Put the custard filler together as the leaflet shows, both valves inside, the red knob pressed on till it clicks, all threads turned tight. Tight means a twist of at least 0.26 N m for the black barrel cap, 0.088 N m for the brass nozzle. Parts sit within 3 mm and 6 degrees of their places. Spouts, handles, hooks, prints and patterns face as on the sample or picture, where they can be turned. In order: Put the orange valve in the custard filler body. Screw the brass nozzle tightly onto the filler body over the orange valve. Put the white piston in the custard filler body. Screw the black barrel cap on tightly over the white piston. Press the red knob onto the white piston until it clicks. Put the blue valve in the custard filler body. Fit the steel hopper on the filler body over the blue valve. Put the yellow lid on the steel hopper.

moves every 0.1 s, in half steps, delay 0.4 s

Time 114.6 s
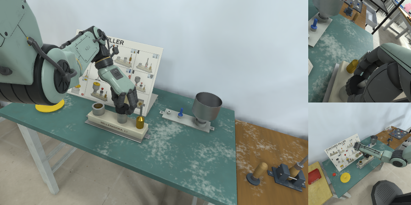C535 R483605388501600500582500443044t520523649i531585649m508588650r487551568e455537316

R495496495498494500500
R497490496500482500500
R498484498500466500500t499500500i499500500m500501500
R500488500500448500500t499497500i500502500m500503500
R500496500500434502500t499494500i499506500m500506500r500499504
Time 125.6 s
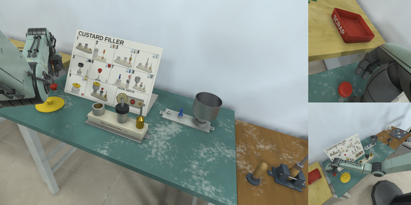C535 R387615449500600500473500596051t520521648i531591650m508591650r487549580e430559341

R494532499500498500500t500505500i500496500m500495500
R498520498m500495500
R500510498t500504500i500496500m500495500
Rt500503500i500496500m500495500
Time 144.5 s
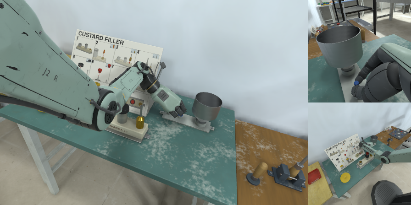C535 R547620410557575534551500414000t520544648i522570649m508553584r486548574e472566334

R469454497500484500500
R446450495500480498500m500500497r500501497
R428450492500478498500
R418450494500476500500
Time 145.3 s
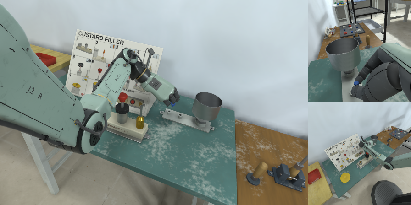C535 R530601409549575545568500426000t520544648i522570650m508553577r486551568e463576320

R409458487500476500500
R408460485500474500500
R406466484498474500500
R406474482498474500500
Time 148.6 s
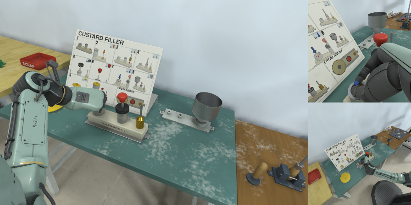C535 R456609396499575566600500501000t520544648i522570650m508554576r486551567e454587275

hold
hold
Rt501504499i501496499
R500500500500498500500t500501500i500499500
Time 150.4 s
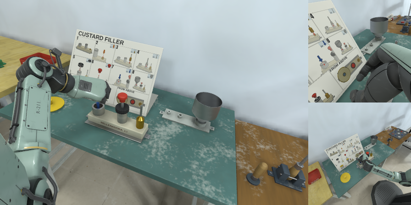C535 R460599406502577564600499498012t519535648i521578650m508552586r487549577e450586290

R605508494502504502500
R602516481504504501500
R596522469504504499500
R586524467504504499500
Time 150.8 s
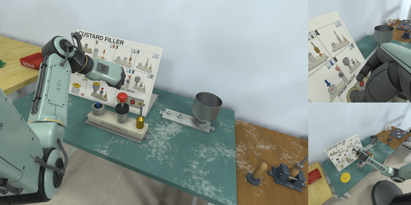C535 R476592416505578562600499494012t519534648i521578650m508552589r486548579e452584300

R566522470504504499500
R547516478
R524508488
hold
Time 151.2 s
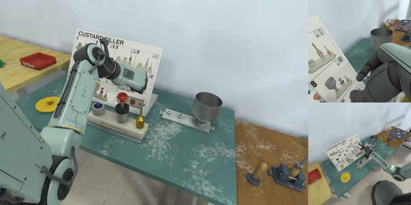C535 R498596412505577564600501491012t519534648i521578650m508552589r486548579e457585294

hold
hold
Ri500501500
Rt500491502i499513500m499501505r500500502
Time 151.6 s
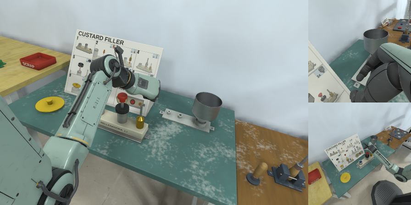C535 R507598408506576565600501490012t519534648i521578650m508552589r486548579e458586291

Rt498466502i499539497m498515528r499501515
Rt498443493i500559486m497556545r497528546
Rt500438479i505558478m498586533r496582549
Rt499458479i505533483m499584506r498601523
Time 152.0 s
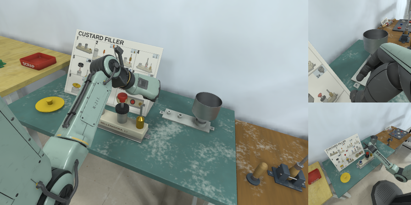C535 R507598408506576565599500490012t519534648i521578650m508552589r486548579e458586291

Rt500479485i506517488r501573495
Rt502493493m500519492r502526491
Rt502497496r500510494
R502500500t501503502i501499501m500499501r500502500
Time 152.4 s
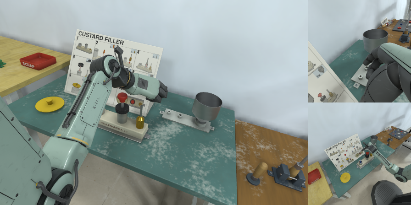C535 R507598408506576565599500490115t518478643i521638638m505606637r483580629e458586291

R513496494500502500500t500511509i500494506m500495506r500498504
R527490489500504500500t500511509i500491508m500491508r500492508
R544484482500504500500t500510507i500490509m500490509r500490509
R561478475500506498500t500509506i500489509m500489509r500489508
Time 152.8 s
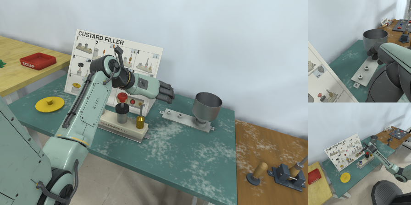C535 R507598408506576565599500490115t520457627i527655626m505655627r484653625e458586291

R572474469500508498500t500507504i500489508m500489508r500489508
R580472468500510498500t500505503i500489508m500489508r500495504
R586474469498510498500i500496503m500495503r500495503
R588476469498508498500t500502501i500496502m500496502r500496503
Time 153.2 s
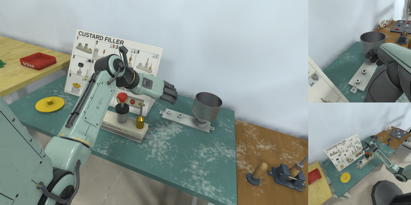C535 R513596406508576565599500488115t519468636i527646635m505646636r484646632e459586291

R588482469500508498500t500504502i500498501
R589486473500508498500t500501501i500496502m500498501
R592494478498506498500t500508501i500491503m500495501
R592502480498506500500t500499499i501500500m500500501
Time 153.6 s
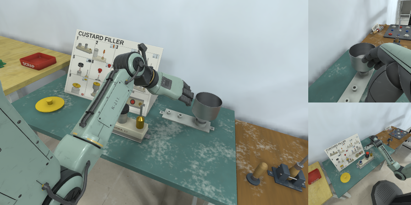C535 R531591399512576563598499481115t519476641i527634644m505634645r484637639e462585292

R583506486t500504502i500501500m500501500
R571506490t500511504i500497501m500498500
R550512496500502500500t500499501i500502500m500501500
R529516503i500503499m500502500
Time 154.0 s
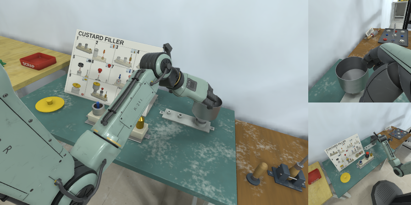C535 R554588392516577562597499477115t519483643i527627647m505630646r484633642e471583297

R511512506500500500500t500493498
hold
hold
hold
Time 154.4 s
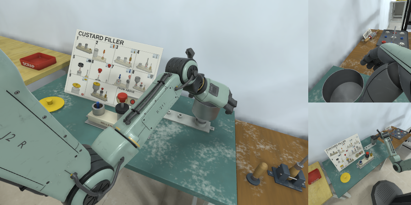C535 R567590390516577562597500475115t519488646i527628647m505630647r484633642e476582299

R501508508
R503516520
R507524527
R507528531
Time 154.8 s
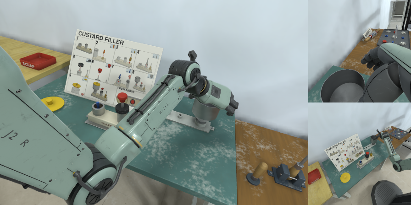C535 R568591391516577562597500476115t519481644i527631646m505632647r484633642e476582299

R507528529502500500500
R506522525t500502501i500499501m500498501r500497501
R503516518t500505503i500496503m500495503r500494503
R502512510500498500500t500505503i500495503m500495503r500494503
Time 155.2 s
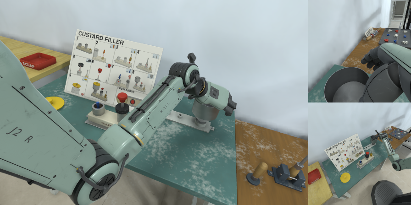C535 R570595395516577562597500475115t519481644i527631646m505632647r484633642e477581301

R501506504t500505502i500493503m500494502r500495502
Rt500506502i500497501m500494501r500495501
R500500500500502500500t500501500m500495500r500495500
Rm500495500r500495500
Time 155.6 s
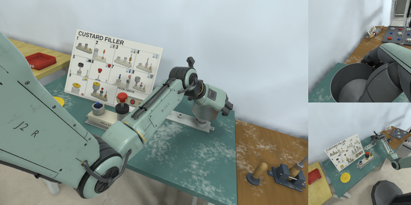C535 R571600401516577562597500476115t519484646i527630647m505629649r484629644e479580304

R498502502m500495500r500495500
Rm500495500r499495500
R500502500m500495500r499495500
Rm500495500r500495500
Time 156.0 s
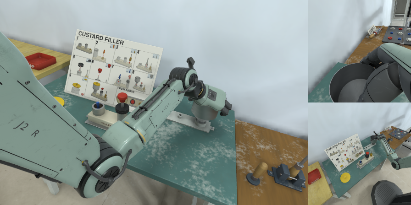C535 R571600401516577562597500476115t519485647i528626649m505621650r484621645e479580304

Rt500501500m500499500r500495500
Rt500522504i499492502m500497500r500501500
Rt501538505i499484504m500492500r500502500
Rt501548503i499477505m500488500
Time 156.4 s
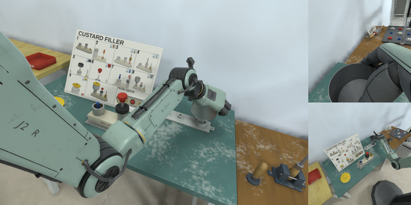C535 R571600401516577562597500476115t519485646i528625649m505616650r484615645e479580304

Rt501544502m500488500
Rm500487500
Rt501543502
hold
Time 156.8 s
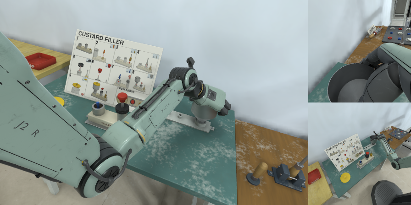C535 R571600401516577562597500476109t520491648i527623650m505615650r484615645e479580304

hold
R500488502
R498474502
R494460503500496500500
R486452500500492500500
R466456502502488500500
R444466505502486500500t506541502m501486500
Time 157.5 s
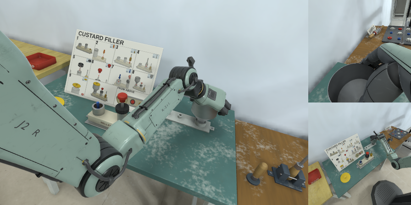C535 R571599401516577562597500475106t517493648i527621650m505615650r484615645e479579305

R424468509500482500500
R413466511500480500500
R408466510500480500500
R404468510500478502500
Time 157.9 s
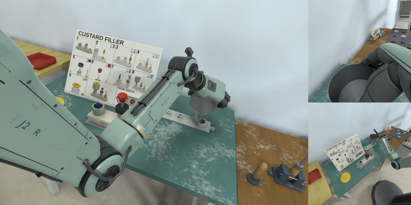C535 R563590402511577563599500483106t516493648i527621650m505615650r484615645e477580304

R402466511502478502500
R404468510502478500500
R404468508500478500500
R402470507500478502500
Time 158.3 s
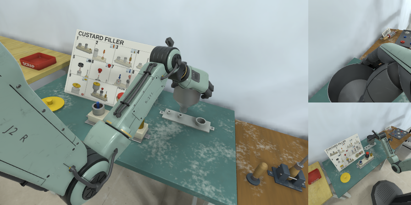C535 R543583404501577564600500499106t518493648i527621650m505615650r484615645e471582300

R404470506502478502500
R403472504502478502500t505540502
R401474503500478502500
R401476501500476502500
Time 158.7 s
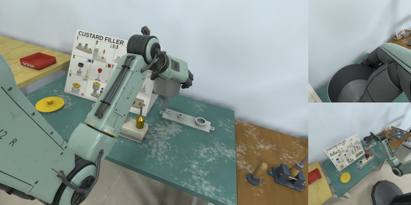C535 R523577406493577564599499513106t518493648i527621650m505615650r484615645e467584298

R400480497500476502500
R402482494500478502500
R401488489500478500500
R402494482500476500500
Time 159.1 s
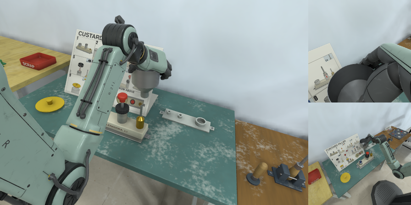C535 R498571407480576562595500531106t519493648i527621650m505615650r484615645e461585295

R406504473500476502500
R413510468500478502500t503533500i499485502m500485499r500499500
R428522470498480502500t499518495i500491498m500493499r500496500
R445528475498484500500t500526488i500478492m500479497r500492500
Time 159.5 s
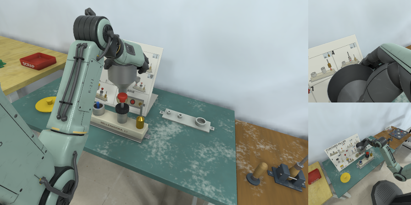C535 R476569404471577557589499546095t520500650i527614652m504614650r484615645e457586291

R469524485498488500500t497501499i501524495m500499500r500498500
Rt498491503i501529498m500501501r500497500
Rt498487505i501522499m500502501r500495500
R500500500t499497502i500500499m500496501r500495500
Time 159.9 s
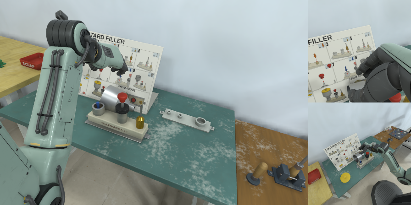C535 R460572398463576553582499557037t522539648i526593654m505598649r484612645e455587284

Rt500501500i500496500m500495500r500495500
Rt500502500i500495500m500495500r500495500
Rt500502500i500495500m500495500r500495500
Rt500501500i500496500m500495500r500495500
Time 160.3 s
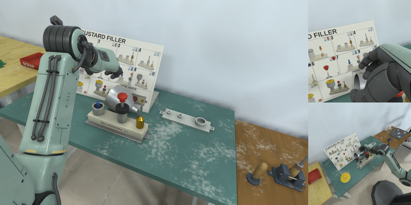C535 R458574397461577551580500561047t520536649i527613650m505591650r484605645e455587280

Ri500495500m500495500r500495500
Rt500502500i500495500m500495500r500495500
Ri500495500m500495500r500495500
Ri500495500m500495500r500495500
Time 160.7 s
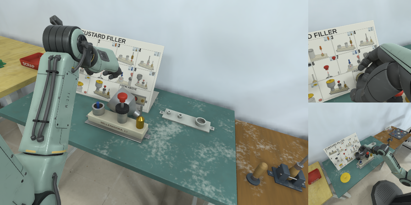C535 R458574397461577551580500561040t520538649i527608650m505586650r484600645e455587280

Rt500503500i500495500m500495500r500495500
Ri500495500m500495500r500495500
Rt500503500i500495500m500495500r500495500
Rt500503500i500495500m500495500r500495500
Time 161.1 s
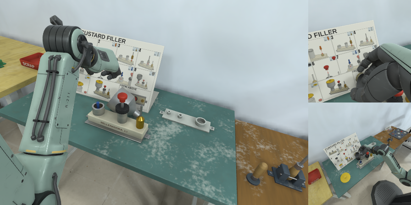C535 R458574397461577551580500561031t520540649i527601650m505579650r484593645e455587280

Rt499503500i500495500m500495500r500495500
Rt499503500i500495500m500495500r500495500
Rt500504500i500495500m500495500r500495500
Rt500504500i500495500m500495500r500495500
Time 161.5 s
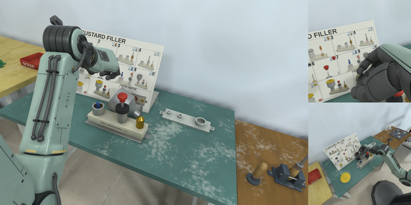C535 R458574397461577551580500561021t520543649i527594650m505572650r484586645e455587280

Rt500504500i500495500m500494500r500495500
Ri500495500r500495500
Ri500495500r500495500
Rt500499500i500492500m500502500r500492500
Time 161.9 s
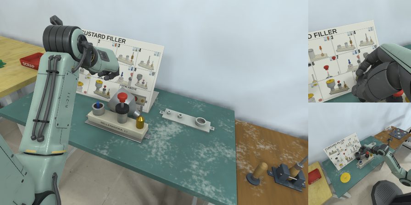C535 R458574397461577551580500561010t520548649i527588650m505566650r484580645e455587280

Rt500491500i500489500m500509500r500497500
Ri500494500m500513501r500503500
Rt500489500i500501500m500512500r500508500
Rt500487500i500508500m500512500r500509500
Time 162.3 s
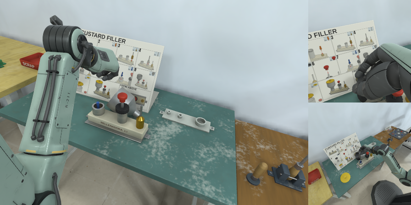C535 R458574397461577551580500561003t520550649i527581650m505562650r484573645e455587280

Rt500486500i500510500m500509499r500509500
Rt500487500i500511500m500510500r500510500
Rt500488500i500511500m500511500r500510500
Rt500489500i500511500m500512500r500511500
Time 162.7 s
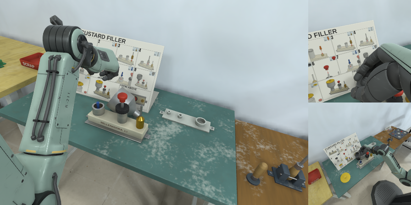C535 R458574397461577551580500561022t519537649i527578650m505578650r484578645e455587280

Rt500489500i500511500m500512500r500512500
Rt500489500i500510500m500511500r500512500
Rt500489500i500510500m500511500r500511500
Rt500489500i500510500m500511500r500511500
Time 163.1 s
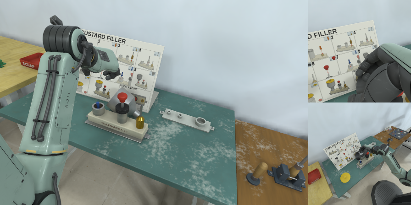C535 R458574397461577551580500561052t519521649i527592650m505592650r484592645e455587280

Rt500489500i500511500m500511500r500511500
Rt500489500i500510500m500511500r500511500
Rt501491500i500511500m500510500r500510500
Rt500490499i500510499m500510500r500510500
